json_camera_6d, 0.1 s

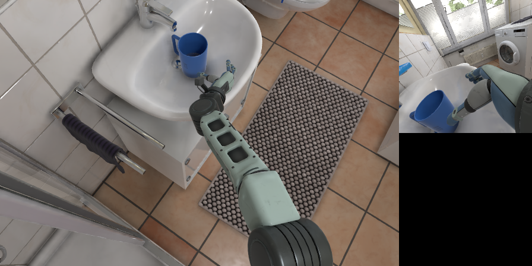R 47 -200 999, -36 -58 73, 92 -37 15, 81, tips 13 -10 103, 18 89 104, 3 90 105, -11 90 102, -24 88 86. Camera 1746, 2 -36 -93
{"arm": {"position": [0.047, -0.200, 0.999], "rotation": [-0.185, -0.725, -0.663, 0.916, -0.372, 0.151], "gripper": 0.081, "thumb": [0.013, -0.010, 0.103], "index": [0.018, 0.089, 0.104], "middle": [0.003, 0.090, 0.105], "ring": [-0.011, 0.090, 0.102], "little": [-0.024, 0.088, 0.086]}}

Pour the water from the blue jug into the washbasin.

{"arm": {"position": [0.042, -0.206, 1.004], "rotation": [-0.165, -0.727, -0.666, 0.920, -0.357, 0.161], "gripper": 0.081, "thumb": [0.013, -0.010, 0.103], "index": [0.018, 0.089, 0.104], "middle": [0.003, 0.090, 0.105], "ring": [-0.011, 0.090, 0.102], "little": [-0.024, 0.088, 0.086]}}
